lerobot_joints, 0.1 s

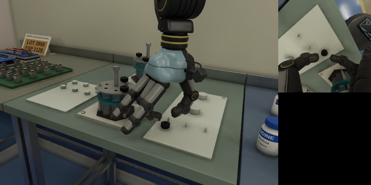R joints 47 81 -8 101 99 8 84, 362 -438 40, 0 0 -100, -62 78 1, 31, tips 0 -28 157, 30 122 159, 0 26 160, -30 125 157. Torso joints 954. Camera -119 -462 295, 91 18 -37, 21 -98 4
{"j1.pos": 47.5, "j2.pos": 80.6, "j3.pos": -8.4, "j4.pos": 101.1, "j5.pos": 98.6, "j6.pos": 8.4, "j7.pos": 84.0, "grip.pos": 20, "thumb_x.pos": 0.0, "thumb_y.pos": -28.3, "thumb_z.pos": 157.5, "index_x.pos": 30.3, "index_y.pos": 122.0, "index_z.pos": 159.4, "middle_x.pos": 0.0, "middle_y.pos": 25.9, "middle_z.pos": 159.8, "ring_x.pos": -30.3, "ring_y.pos": 125.0, "ring_z.pos": 156.7, "t1.pos": 954.4}

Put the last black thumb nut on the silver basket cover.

{"j1.pos": 46.8, "j2.pos": 81.4, "j3.pos": -9.1, "j4.pos": 100.5, "j5.pos": 101.0, "j6.pos": 9.0, "j7.pos": 82.4, "grip.pos": 20, "thumb_x.pos": 0.0, "thumb_y.pos": -28.2, "thumb_z.pos": 157.5, "index_x.pos": 30.3, "index_y.pos": 125.7, "index_z.pos": 155.8, "middle_x.pos": 0.0, "middle_y.pos": 25.9, "middle_z.pos": 159.8, "ring_x.pos": -30.3, "ring_y.pos": 125.7, "ring_z.pos": 156.5, "t1.pos": 954.9}
